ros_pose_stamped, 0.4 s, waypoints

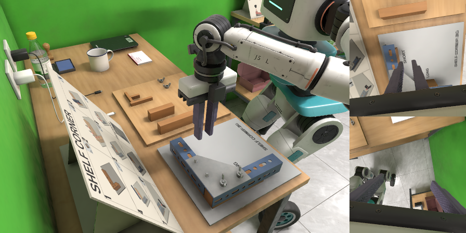R 349 -380 296, 0 0 -100, 0 -100 0, 128. L 444 356 106, 0 1 -100, -92 -39 0, 23. Base. Camera 570 831 548, -8 -77 -63, -99 11 0
right_pose: {position: {x: 0.3494, y: -0.3803, z: 0.2961}, orientation: {x: 1.000, y: 0.000, z: 0.000, w: 0.000}}
right_gripper: {position: 0.1280}
left_pose: {position: {x: 0.4439, y: 0.3559, z: 0.1063}, orientation: {x: -0.835, y: 0.550, z: 0.002, w: 0.003}}
left_gripper: {position: 0.0227}
base: {forward: 0.0000, left: 0.0000, turn_left: 0.000}

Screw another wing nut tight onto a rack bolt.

right_pose: {position: {x: 0.3495, y: -0.3802, z: 0.2961}, orientation: {x: 1.000, y: 0.000, z: 0.000, w: 0.000}}
left_pose: {position: {x: 0.4612, y: 0.2577, z: 0.1058}, orientation: {x: -0.931, y: 0.366, z: 0.002, w: 0.000}}
